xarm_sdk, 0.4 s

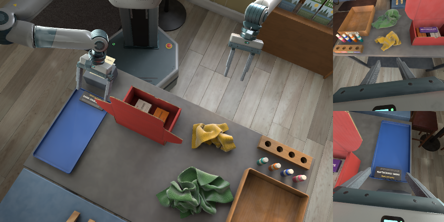R 566 -172 79, 49 -22 -85, -42 -91 0, 128. L 517 446 185, 62 -17 -77, -26 -97 0, 60. Base. Camera 1080 112 1224, -35 4 -93, -1 100 5
right.set_servo_cartesian([565.8, -171.6, 78.5, -179.7, -32.2, -25.1])
right.set_gripper_position(850)
left.set_servo_cartesian([516.8, 446.2, 185.4, -179.9, -39.9, -15.2])
left.set_gripper_position(398)
base.move(0.0, 0.0, 0.0)

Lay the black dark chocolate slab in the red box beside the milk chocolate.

right.set_servo_cartesian([568.1, -173.2, 71.4, -182.3, -31.8, -24.3])
left.set_servo_cartesian([516.7, 446.8, 185.1, -179.9, -40.0, -15.1])
base.move(0.1, 0.1, 0.0)
